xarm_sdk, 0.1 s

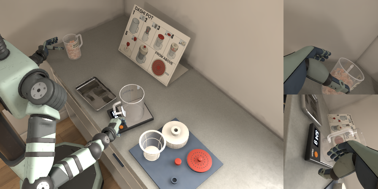R 275 -326 70, 42 -12 -90, 78 56 29, 40, tips 12 13 104, 18 65 105, 3 66 105, -10 67 102. L 436 305 132, 93 -31 -18, -31 -95 0, 81, tips 12 11 103, 18 -89 104, 3 -90 106, -11 -90 102. Base. Camera -142 -815 1130, 47 40 -78, 65 -76 0
right.set_servo_cartesian([275.1, -325.6, 70.4, 162.0, 19.0, 119.6])
right.set_gripper_position(418)
right.move_thumb(12.3, 13.1, 104.2)
right.move_index(17.6, 65.3, 105.5)
right.move_middle(3.4, 65.5, 105.0)
right.move_ring(-10.4, 66.6, 102.3)
left.set_servo_cartesian([436.3, 305.3, 132.5, 179.1, -79.5, -17.2])
left.set_gripper_position(850)
left.move_thumb(12.5, 10.7, 103.1)
left.move_index(17.8, -88.8, 104.4)
left.move_middle(3.4, -89.9, 105.6)
left.move_ring(-10.8, -90.1, 101.7)
base.move(0.0, 0.0, 0.0)

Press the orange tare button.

right.set_servo_cartesian([280.7, -322.8, 56.8, 162.0, 19.0, 119.7])
right.set_gripper_position(423)
right.move_thumb(13.0, 13.7, 104.4)
right.move_index(17.6, 64.9, 105.3)
right.move_middle(3.4, 65.7, 105.1)
right.move_ring(-10.4, 66.4, 102.2)
left.move_thumb(12.5, 10.9, 103.6)
left.move_index(17.7, -88.3, 104.5)
left.move_middle(3.4, -90.0, 105.6)
base.move(0.0, -0.1, 0.0)
